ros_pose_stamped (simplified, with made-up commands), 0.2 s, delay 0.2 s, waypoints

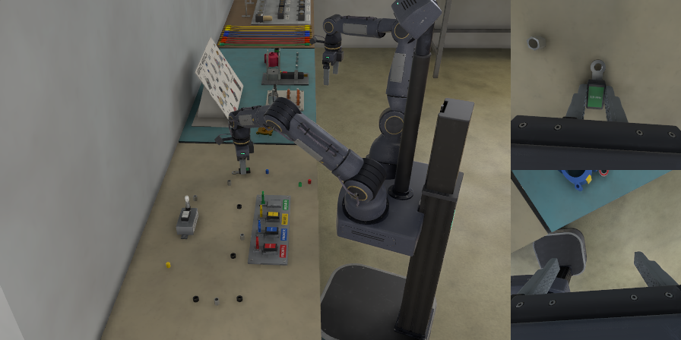R 377 -390 246, 0 0 -100, 0 -100 0, 110. L 570 76 18, 0 0 -100, 53 -85 0, 25. Base. Camera -231 1576 1177, 37 -74 -57, -90 -43 -3
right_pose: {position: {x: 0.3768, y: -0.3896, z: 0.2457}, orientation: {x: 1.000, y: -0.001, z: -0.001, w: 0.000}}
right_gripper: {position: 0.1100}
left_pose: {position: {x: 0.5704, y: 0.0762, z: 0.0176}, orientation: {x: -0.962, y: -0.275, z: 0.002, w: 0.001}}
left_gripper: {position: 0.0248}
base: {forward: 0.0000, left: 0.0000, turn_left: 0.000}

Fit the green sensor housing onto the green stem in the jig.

right_pose: {position: {x: 0.3769, y: -0.3889, z: 0.2459}, orientation: {x: 1.000, y: -0.001, z: -0.001, w: 0.000}}
left_pose: {position: {x: 0.5484, y: 0.0934, z: 0.0451}, orientation: {x: -0.962, y: -0.275, z: 0.001, w: 0.000}}
left_gripper: {position: 0.0198}
base: {forward: -0.0003, left: -0.0002, turn_left: 0.000}
